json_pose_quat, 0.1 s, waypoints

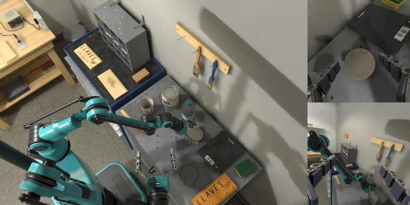R 406 -289 520, 55 83 -7, 83 -56 -5, 116. L 724 -209 44, 50 -40 -77, -63 -78 0, 106. Camera 272 -596 1509, 23 43 -87, 79 -61 -9
{"right": {"position": [0.406, -0.289, 0.520], "rotation": [0.336, -0.653, -0.330, -0.593], "gripper": 0.116}, "left": {"position": [0.724, -0.209, 0.044], "rotation": [0.113, 0.886, -0.314, 0.321], "gripper": 0.106}}

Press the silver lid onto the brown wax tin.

{"right": {"position": [0.406, -0.288, 0.520], "rotation": [0.336, -0.652, -0.331, -0.593]}, "left": {"position": [0.722, -0.208, 0.053], "rotation": [0.117, 0.884, -0.319, 0.322]}}
